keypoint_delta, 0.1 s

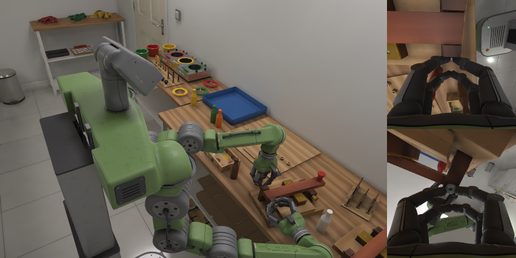R 350 854 689, -31 12 94, -84 42 -33, 13, tips 18 -15 131, 18 14 132, -18 6 130, -18 -6 129. L 320 862 805, 0 100 -1, -95 0 -32, 2, tips 18 9 144, 18 -10 145, -18 -5 145, -18 4 145. Base. Camera 961, 2 59 80, 100 -4 0

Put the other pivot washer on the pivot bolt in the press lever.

R500502501488506495510495504t500504497i500492496m500496498r500504498 L500504499504500502495500499t500484492i500526486m500528482r500472482 B500500500
